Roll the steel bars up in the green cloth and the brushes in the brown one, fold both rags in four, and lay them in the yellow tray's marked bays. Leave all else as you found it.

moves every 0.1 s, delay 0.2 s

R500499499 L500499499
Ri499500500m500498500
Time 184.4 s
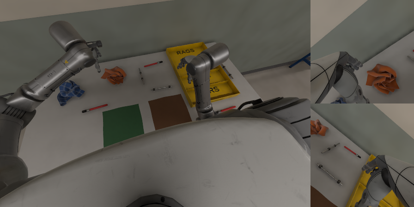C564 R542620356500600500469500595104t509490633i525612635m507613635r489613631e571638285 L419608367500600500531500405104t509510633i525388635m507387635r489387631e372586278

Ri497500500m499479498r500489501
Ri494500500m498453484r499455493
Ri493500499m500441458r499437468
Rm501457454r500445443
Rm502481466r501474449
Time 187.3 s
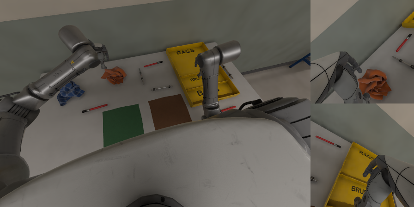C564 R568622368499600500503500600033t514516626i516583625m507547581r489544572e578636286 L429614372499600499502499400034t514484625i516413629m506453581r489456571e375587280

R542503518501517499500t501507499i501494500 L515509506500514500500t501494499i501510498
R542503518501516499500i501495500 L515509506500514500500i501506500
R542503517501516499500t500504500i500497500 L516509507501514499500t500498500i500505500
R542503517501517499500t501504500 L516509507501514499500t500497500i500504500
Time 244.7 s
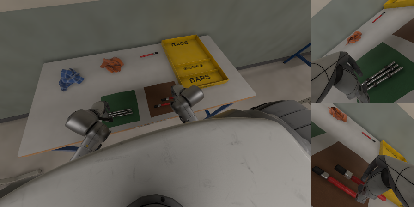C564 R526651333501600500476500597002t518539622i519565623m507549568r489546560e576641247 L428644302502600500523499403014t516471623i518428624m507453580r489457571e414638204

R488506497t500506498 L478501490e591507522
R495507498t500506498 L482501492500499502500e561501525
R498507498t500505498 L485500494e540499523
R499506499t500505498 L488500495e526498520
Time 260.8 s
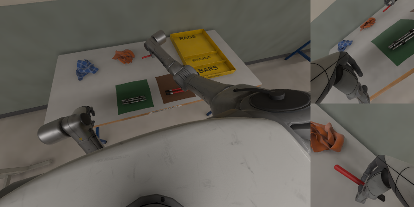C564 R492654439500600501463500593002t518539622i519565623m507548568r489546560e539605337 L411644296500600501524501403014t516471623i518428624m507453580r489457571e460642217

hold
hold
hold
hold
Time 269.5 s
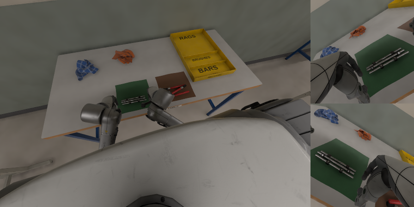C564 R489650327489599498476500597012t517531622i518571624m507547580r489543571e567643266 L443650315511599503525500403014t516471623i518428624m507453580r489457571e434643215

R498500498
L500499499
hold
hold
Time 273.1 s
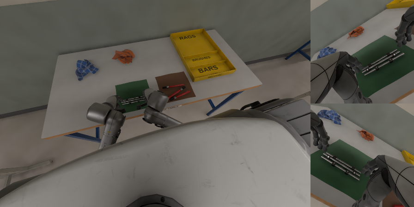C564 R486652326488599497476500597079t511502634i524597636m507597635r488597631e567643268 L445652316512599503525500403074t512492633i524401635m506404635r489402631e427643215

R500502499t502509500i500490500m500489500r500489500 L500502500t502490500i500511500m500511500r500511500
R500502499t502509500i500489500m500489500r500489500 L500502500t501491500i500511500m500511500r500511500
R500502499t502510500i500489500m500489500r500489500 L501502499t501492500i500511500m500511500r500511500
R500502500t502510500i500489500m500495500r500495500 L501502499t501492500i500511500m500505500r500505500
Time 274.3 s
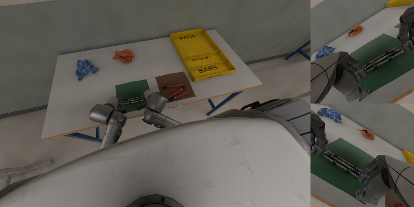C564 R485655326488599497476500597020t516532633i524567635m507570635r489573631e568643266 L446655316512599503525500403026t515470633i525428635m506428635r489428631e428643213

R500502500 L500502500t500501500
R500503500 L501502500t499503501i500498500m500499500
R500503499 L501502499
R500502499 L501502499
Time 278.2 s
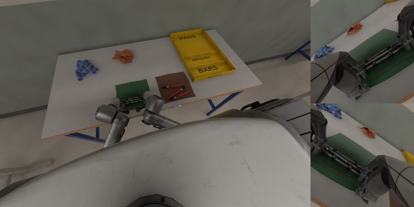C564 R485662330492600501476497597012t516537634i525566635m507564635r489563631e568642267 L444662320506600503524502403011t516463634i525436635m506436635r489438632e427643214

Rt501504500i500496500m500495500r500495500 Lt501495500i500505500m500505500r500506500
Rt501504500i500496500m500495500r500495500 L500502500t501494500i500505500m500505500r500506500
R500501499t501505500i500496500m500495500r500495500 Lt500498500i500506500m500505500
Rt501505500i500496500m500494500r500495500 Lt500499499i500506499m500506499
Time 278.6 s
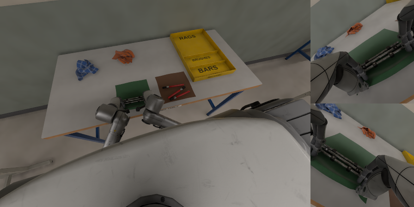C564 R485662331492600501476497597004t517540634i525561635m507558635r489557631e568642268 L444662320506600503524502403002t517460635i525441636m506441636r489446632e427643214

Rt501505500i500496500m500494500 Lt501495499m500502499
Rt501506499i500495500 Lt503478493i498508496m500506497
Rt501506500i500495500m499499499 Lt505463484i496514493m499510495
Rt500502499i500494499 Lt507454474i494519489m499514492
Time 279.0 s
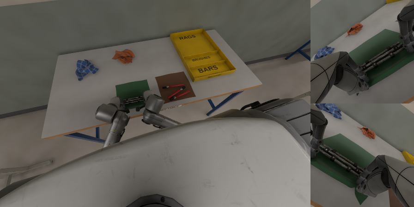C564 R485662331492600501476497597000t517542635i525557636m507554636r489552631e568642268 L444662320506600504524502403000t517460635i525448635m506443636r489449632e427643214

R501502499t502518493i497491496m499493497 Lt506458475i495521488
Rt504533484i495483492m499489495 Lt505461476i495524487m500508495
Rt506544474i494477487m499486492 Lt505463477
Rt506542475 Lt505463477m499507496
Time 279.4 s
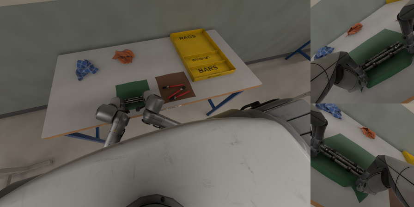C564 R485662331492600501476497597000t518546635i525555636m506551635r489552631e568642267 L444662320506600504524502403000t518450633i525444636m506449633r489449632e427643214

Rt505538477i492476487 Lt505464478
Rt504535478m500497498 Lt505464478i493524488
Rt504534478i493472486m500498499 Lt505465478
Rt504534478 Lt505465478
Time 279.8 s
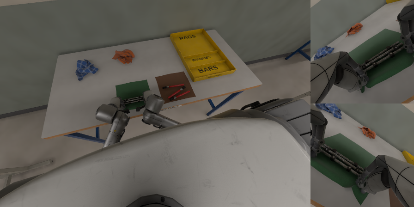C564 R485662330492600501476497597000t519554632i526558637m505541629r489551631e568642267 L444662320506600504524502403000t519449632i527444636m506451632r489449632e428643214

Rt504534478 L500501499t505465479i493525487
R500499500t504534478 L500500499t505465479
R500498500t504534478 L500498499t505465478
R500495500t504534479 L500496500t505465478
R500493499t504534479i493472486 L500494500t504465478
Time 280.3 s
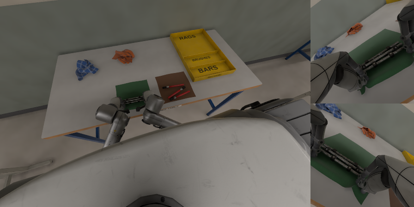C564 R485662330492600501476497597000t519554632i526559637m505541629r489551631e568642267 L444662320506600504524502403000t519448632i526443636m506452631r489449632e428643214

R500493499t504534479e499500506 L500493500t504465478
R500493500t504534479 L500493500t504466479i493526487
R500493500t504534478 L500493500t504466478m500502499
R500493500t498492502i498496498m501514506r500504500 L500494500t504466478
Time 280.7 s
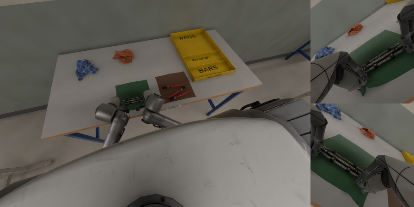C564 R485660330492600501476497597000t519554632i527559637m505541629r489551631e568642269 L444660320506600504524502403000t519448632i526443636m506454630r489449632e428643215

R500495500t498491502i499496499 L500495499t504466478i493527486
R500496500i499496499 Lt504466478
Rt502509495i497489496m500503501 L501498499t504466478
Rt502509496i497490496 Lt504466478
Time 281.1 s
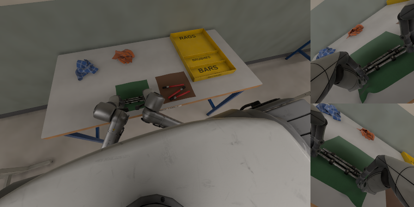C564 R485658331492600501476497597000t518550633i526559637m506549632r489555631e567642270 L444658320506600504524502403000t519447632i526442636m506455630r489449632e427643216

Rt501504498i498493498m500504502 Lt501484493i496516494m500496503r500496500
Rt500498500i499496499m500505503 Lt501484493
Ri499496499 Lt503486493i496514494
Rt500498500 Lt501497498i497507497m500494503
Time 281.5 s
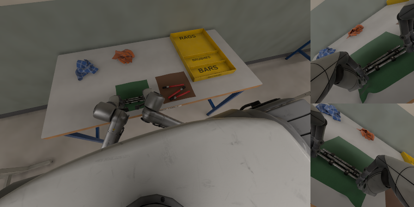C564 R485657331492600501476497597000t519550632i526558637m506549632r489555631e567642270 L444657320506600504524502403000t519448633i527443637m506453631r489446632e428643216

Lt500498498i497506498
Lt502492496i497509497m500496502
Lt501493496i498508497
R501500498i500497499 L500500499t500502500i499503499m500494503
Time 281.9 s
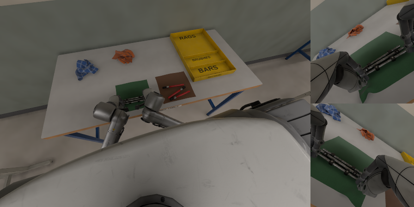C564 R485657331492600501476497597000t518548632i526558637m506550633r489555631e567642270 L444657320506600504524502403000t519450632i526442637m506452632r489445632e428643216

R501502497 L500501498
R501504496 L501503496
R502505495i499498499m500505502 L502505494i499503499
R502506495499500500500 L502506494t500501500
R501506495t500499500 L501506495
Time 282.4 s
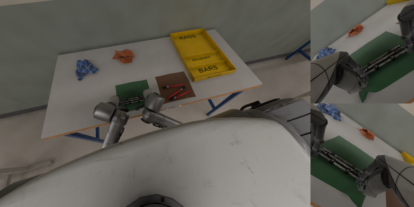C564 R485659330492600501476497597000t518549632i527557636m506550633r489555631e568642268 L444659319506600504524502403000t518451632i526442637m506451632r489445632e428643215

R501506497 L500506497
R501505498 L500506498t503486494i497512496m500500501r500504500
R501504499m500503502 L501504498t506471485i495521491m500504498
R501502498 L501502498t508464479i493525487m500507496
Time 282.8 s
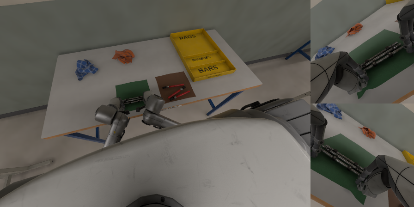C564 R485661328493600500476498597000t518548632i527558636m506552633r489555631e569642267 L445661318506600504524502403000t518452632i526443636m506450632r489445632e428643212

R501501496 L501502496i494526486
R501500494t503515494i497489496m500493499r500496500 L501502494i496528486
R502500492t506530485i495480491m499489496 L502502491t507467480
R503500490t508537479i493476488m499487494 L503502490
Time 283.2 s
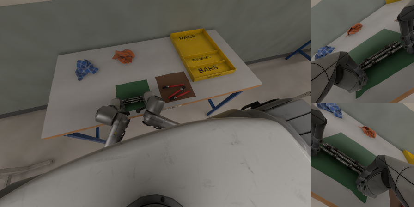C564 R486662328492600500476498597000t518548632i527557636m506553634r489555631e569642265 L445662317506600504524502403000t519447631i526441637m506453631r489449632e428643211

R503500489i495474487m500490494 L503502489t504468480i492529486
R503501489i498470486m500496497 L503502488t504468480e498498490
R503501489 L503502488t504469480
R503501489t507531481 L503502488t504469480
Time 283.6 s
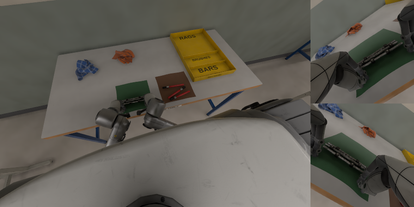C564 R487662324492600500476498597000t520555631i525560637m506542630r489551631e571642262 L446662314506600504525503403000t520444631i527440637m506454631r489449632e428642207

R503501489t507531481 L503502488t504469480
R502501488t504532481e504500495 L503502488t504469480
R502501488t504532480e504499496 L503502488t504469480
R503501489t504532480 L503502488t504469480
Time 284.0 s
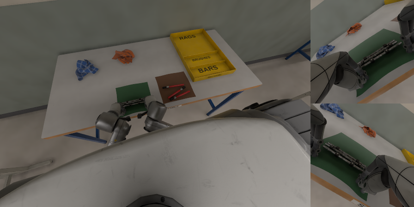C564 R488662320492600500476498597000t520556631i527560637m506543630r489551631e572642259 L447662310506600504525503403000t520444631i527440637m506454630r489449632e429642203

R503501489t504532480 L503502489t504469480
R503501488t504532480 L503502489t504469480
R503501489t504532479 L502502489t504469480
R502501492t504532479 L502502491t504469480
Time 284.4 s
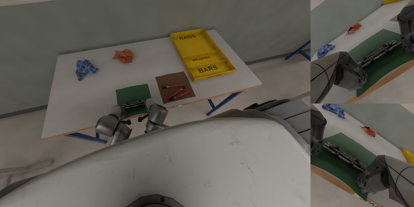C564 R489662316492600500476498597000t520556631i527561637m506543630r489551631e574642256 L448662306506600504525503403000t520444631i527440637m506454630r489449632e430641198

R501501494t504531479 L501502494t504469480
Rt504531479 L501502496t504469480
Rt504531479 Lt504469480
Rt504531480 Lt504469480
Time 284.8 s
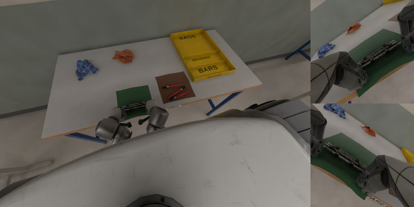C564 R489662313492600500476498597000t520556631i527561637m506543630r489551631e575642254 L448662303506600504525503403000t520444631i527440637m506454630r489449632e430640196

Rt504531480 Lt504469480
Rt504531480 Lt504469480
Rt504531480 Lt504469480
Rt504531480 Lt504469480
Rt504531480 Lt504469480
Rt504531480 Lt504469480
Rt504531480 Lt504469480
Rt504531480 Lt504469480
Rt504531480 Lt504469480
Rt504531480 Lt504469480
Rt504531480 Lt504469480
Rt504531480 Lt504469480
Rt504531480 Lt504469480
Rt504531480 Lt504469480
Rt504531480 Lt504469480
Rt504531480 Lt504469480
Rt504531480 Lt504469480
Rt504531480 Lt504469480
Rt504531480 Lt504469480
Rt504531480 Lt504469480
Rt504531480 Lt504469480
Rt504531480 Lt504469480
Rt504531480 Lt504469480
Rt504531480 Lt504469480
Rt504531480 Lt504469480
Rt504531480 Lt504469480
Rt504531480 Lt504469480
Rt504531480 Lt504469480
Rt504531480 Lt504469480
Rt504531480 Lt504469480
Rt504531480 Lt504469480
Rt504531480 Lt504469480
Rt504531480 Lt504469480
Rt503527483i493473488m499498499r500502500 Lt503472483i492527487m500501499r500498500
R500500499t499507495i497490496m501509503r500510501 L500501499t499493495i496511495m501489503r500488501
R500498499t496479502i499509499m501527505r500520501 L500499499t495522503i499490499m502475505r500477500
R501497499t495469503i498517498m502530505r500523500 L501498498t494532503i499482499m502472505r500476500
R501496499t494468504i499517499m501530506r500516500 L501497498i499482499m501480503
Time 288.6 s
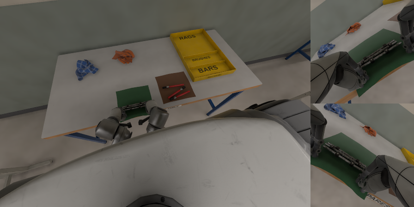C564 R489662313492600500476498597000t520555631i527562637m506545631r489557632e574642254 L449662303506600504524502403000t520445631i527440637m506451631r489442632e430640196

R501497498501500500500i499511499m499516501r500510499 L501497498t497518501i499488499m499487501r500492499
R500498498 L501498498501500500500
R500499498501500500500t500498500 L501498497
R501499498501500500500 L501499497501500500500
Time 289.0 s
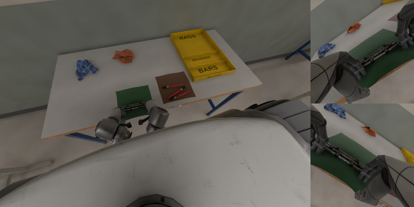C564 R490661312492600501475497597038t514524634i525578636m507577636r488577632e575642254 L449661302506600504524502403037t514476634i525422635m507424635r489422631e431640196

R501499497501500500500 L501499497
R501499497501500500500 L501499497501500501500
L501499497502500501500
R501499498501500500500 L501500497
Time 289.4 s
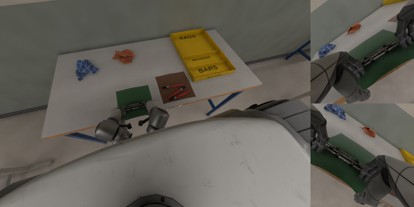C564 R490661312493600502475496597040t514523634i525578635m506579635r488579631e575642253 L449661301506600505524503403040t514477634i525421635m507421636r489421631e431640194

L500500497
R501500498501500501500
hold
L501499499
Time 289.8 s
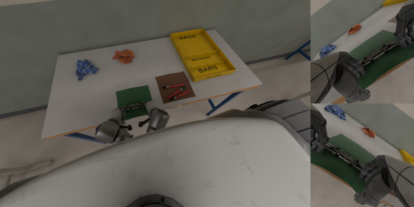C564 R490661312492600503476495597040t514523634i525578635m506579635r488579631e576642253 L449661301505600507524505403040t514477634i525421635m507421636r489421631e431640193

hold
hold
hold
R500500499502500500500 L500501499503500501500
R500501498505500501500 L500501498505500501500
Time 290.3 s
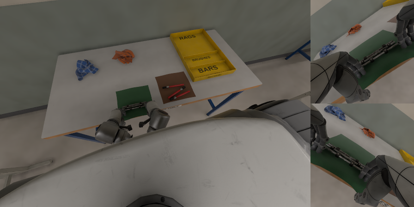C564 R490661311492600503476495597040t514523634i525578635m506579635r488579631e576641252 L449661300505600506524505403040t514477634i525421635m507421636r489421631e431640193

R501502497508500502500 L501502496508500502500
R501503496510500503500 L501503496511500503500
R502504495512500503500e517495491 L501504495512500503500
R502505495513500503500e518494492 L502505495513500503500
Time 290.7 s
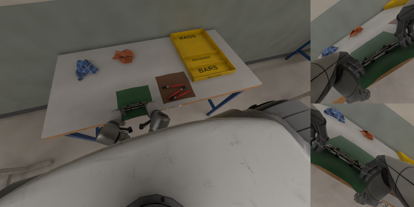C564 R490662311490599512476486596040t514523634i525578635m506579635r488579631e580640249 L449662300503599515524514404040t514477634i525421635m507421636r489421631e432637185

R501505495514500504500e517494492 L502505495514500503500
R501505496514500504500 L501505496514500503500
R501505496513500504500 L501505496514500503500
R501505497513500504500 L501505497514500503500e527488477
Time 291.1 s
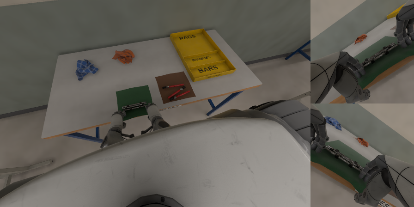C564 R490663310486594530477467592040t514523634i525578635m506579635r488579631e586638246 L449663299498594533523532408040t514477634i525421635m507421636r489421631e436633174

R501505497513500504500 L500504497514500503500e536488480
R501505497513500503500 L500503498515499503500e543488484
R501505497512499503500 L500502498514500503500e542489489
R501504498511499503500 L503508497509501503500e507495494
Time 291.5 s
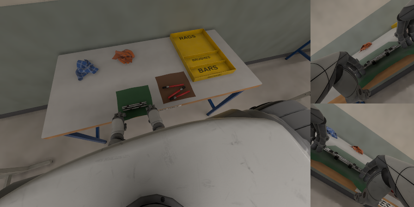C564 R490665310481586548479449584040t514523634i525578635m506579635r488579631e590636245 L449664299494586551522551417040t514477634i525421635m507421636r489421631e449628166

R500504499510500503500 L502510497508501502500e460502498
R499504500510500503500 L499505499510500502500
R498504501509500502500 L497503501511501501500
R499503503506500501500 L498502504508501501500
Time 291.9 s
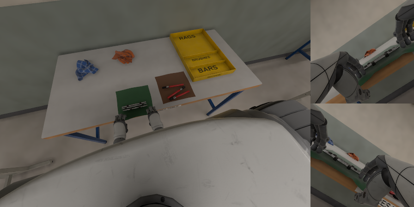C564 R490666309478576561482436574040t514523634i525578635m506579635r488579631e591636248 L449667298490577563519564425040t514477634i525421635m507421636r489421631e441628165

R499502506503500501500 L498501506
R499500507 L499500507501500500500
R499500507 L499499507501500500500
R499500505500500500500 L498500505
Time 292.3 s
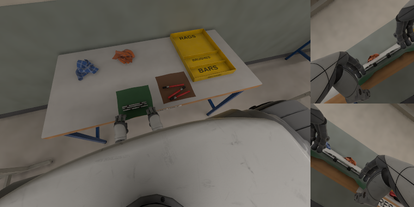C564 R490667311476570567483429569040t514523634i525578635m506579635r488579631e592636250 L449667300489571570517570431040t514477634i525421635m507421636r489421631e431629169

R499500503 L498500503
R500500501 L499500502
hold
hold
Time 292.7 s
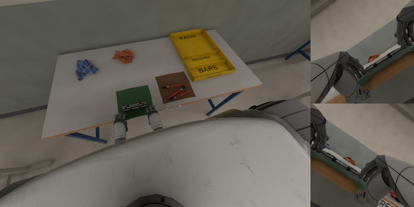C564 R489667313476571567483429569040t514523634i525578635m506579635r488579631e591637251 L449667302489570570517571432040t514477634i525421635m507421636r489421631e431630170

hold
R500499501 L500499501
R499499503 L500499502
R499498504 L499498503
R499497504 L499497504
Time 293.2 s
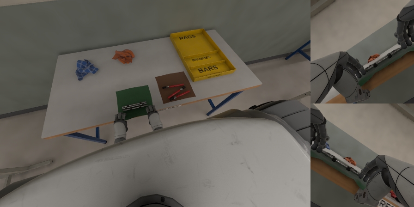C564 R489667314476571567483429569040t514523634i525578635m506579635r488579631e591637252 L448667303489570570517571432040t514477634i525421635m507421636r489421631e431630171

R500495502 L500495503
R500494501 L500494501
R500493500 L500493500
R500493500 L500493500
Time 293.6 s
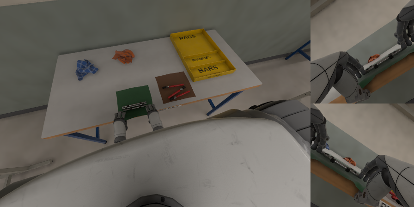C564 R489666315476571567483429569040t514523634i525578635m506579635r488579631e591637252 L448666304489570570517571432040t514477634i525421635m507421636r489421631e432631171

R500493499 L500493499
R500493499 L500493499
R500493500 L500493500
R500493500 L500493500
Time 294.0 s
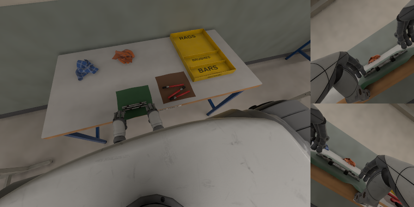C564 R489663315476571567483429569040t514523634i525578635m506579635r488579631e591637251 L448663304489570570517571432040t514477634i525421635m507421636r489421631e434630170

R500494500 L500494500
R500496500 L501496500
L501497500
hold
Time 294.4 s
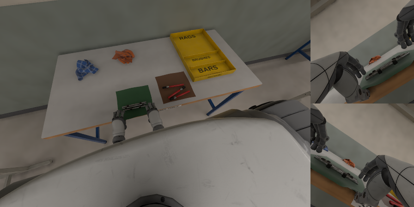C564 R489660315476571567483429569040t514523634i525578635m506579635r488579631e591637251 L448661304489570570517571432040t514477634i525421635m507421636r489421631e436630169

hold
R500499499 L500500499
R500499499499500500500t501503500i500499500m500498500r500499500 L500500499499500500500t500498500i500501500m500502500r500501500
R500501500495500499500t501506500i500496500m500495500r500495500 L500502501494500499500t501495500i500504500m500506500r500504500
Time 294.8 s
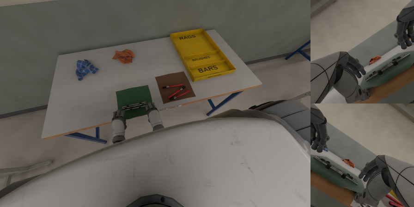C564 R489660315476571567483429569040t514523634i525578635m506579635r488579631e591637251 L448660304489570570517571432040t514477634i525421635m507421636r489421631e436630169

R500503501490500497500t501506500 L499501502490500497500e576495498
R501502501488500497500t501505500i500496500m500495500r500495500 L498498501490499497500t501496500i500504500m500506499r500504500e553497502
R501501501489500498500t500499500i500496500m500495500r500495500 L500499500491499498500t501496500i500504500m500506499r500504500
R499501501491500497500i500496500m500495500r500495500 L500505500489500498500i500504500m500505500r500504500
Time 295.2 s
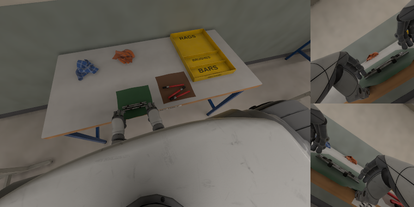C564 R489662315478579558481438576029t515529634i525574635m506574635r489574631e589637248 L447660305492578563520563425030t515473634i525425635m507427635r489425631e455629169

R498502501490500496500i500496500m500495500r500495500 L499505500487500497500t501497500i500504500m500504500r500504500
R499502500488500497500i500496500m500495500r500495500e492503499 L500504500486500497500t501496500i500504500m500504500r500504500
R500501500487500497500i500496500m500495500r500495500 L501502499487500498500i500504500m500505500r500504500
R501501499489500497500i500496500m500495500r500495500 L502501499489500498500t501496500i500504500r500504500
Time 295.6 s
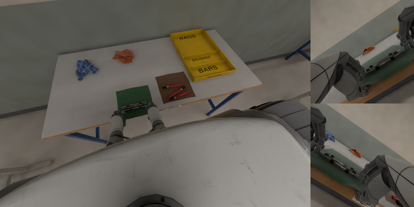C564 R489663315482588545478452585026t515527634i525569635m506567635r489568631e588638247 L448663304496587548522548415021t515469634i525430635m507433635r489430631e440632173

R501501498492500498500i500496500m500495500r500495500 L501501498491500498500t501496500i500504500m500505500r500504500
R501500497495500499500i500496500m500495500r500495500 L501501498494500499500i500504500m500505500r500504500
R501501496502501500500i500495500m500494500r500495500 L500502496501500501500t501497500i500504500m500501500r500504500
R501502495509501502500i500495500m500499499r500495500 L501503495508500502500t501497500i500504500r500504500
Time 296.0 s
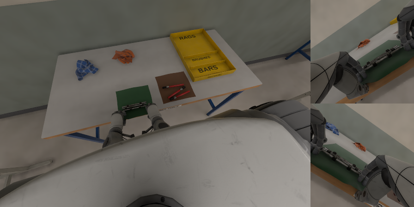C564 R489663314484593533477464590021t515527634i525564635m506564636r489562631e585638247 L448663303498593537523537410012t516464634i525435635m507436636r489435631e434634178

R502503494513500503500i500495500r500495500 L501503493514499503500t501497500i500504500r500504500e528488476
R502503493515500504500i500495500r500495500 L501502493516499504500t501497500i500505500r500504500e536487476
R502502495513500504500i500495500r500495500 L502501495514500504500t500497500i500505500r500504500e533489482
R500502497509500503500i500495500r500496500 L503503496509501502500t500497501i500505500r500504500e525492490
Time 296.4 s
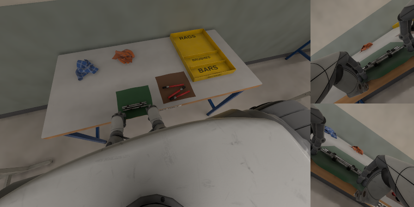C564 R490664313481586548479449583018t515527634i525559636m506563635r489556631e588637244 L448663302493585552522552417006t517461634i525440635m507437636r489440631e443630170

R499501499505499501500i500495499 Lt500497501i500505500r500505500e514495495
Rt501511498i499496498m500498499r500499499 L501502499t501496500i500505499r500505500
Rt501513498i499496498 L500501500500501500500t501494500i499506499r500505500
R500501499t501512498i499497498m500497499 Lt501493500i499502500
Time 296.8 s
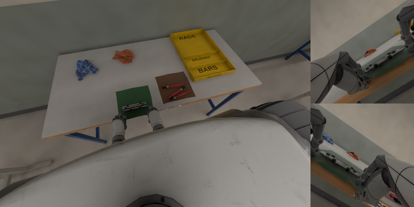C564 R489664312479580556480441578014t515528634i525553635m506563635r488553632e590636245 L449664301492581559520559422002t517458635i526444636m507437635r489445631e450628167

Rt500508499i499496499r500499499 Lt501493500r500499500
Rt500506499i499495499m500497500 Lt501489496i498507498m500504499r500502499
Rt500506498i499493498 Lt501488496i498508497m500505499
Rt500508497i498492497m500496499 Lt501489496r500501499
